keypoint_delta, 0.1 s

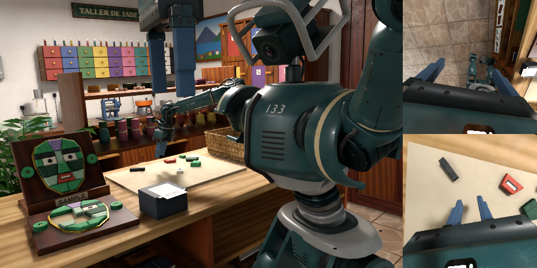R -204 352 1397, -27 95 11, 40 0 92, 33. L -40 14 418, 0 100 0, -36 0 93, 110. Base. Camera 438, -1 19 98, 100 5 0

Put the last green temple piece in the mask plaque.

R519500544498500509506499505 L500500500 B500500500
